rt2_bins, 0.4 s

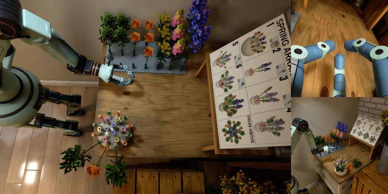R 550 36 147, 96 -18 -22, -21 -97 -11, 17, tips 0 -16 146, 15 9 147, -14 9 147. Base. Camera 589 -324 955, 4 32 -95, 100 1 4

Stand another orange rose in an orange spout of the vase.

0 139 174 109 115 118 183 224 128 128 128 128 128 128 128 128 128 128 128 128
